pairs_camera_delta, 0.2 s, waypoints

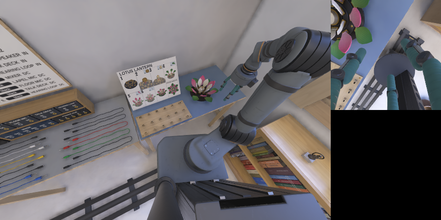R 398 -106 717, -2 45 89, 99 -10 7, 75. Base. Head -4 61. Camera 759, 0 -48 -87

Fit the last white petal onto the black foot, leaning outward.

position x=+8 y=+31 z=-9 rotation rx=-2.2 ry=+5.5 rz=+9.4 grip=+24 | base forward=+0 left=+0 turn_left=+0.0 | head pan=-0.1 tilt=-0.1
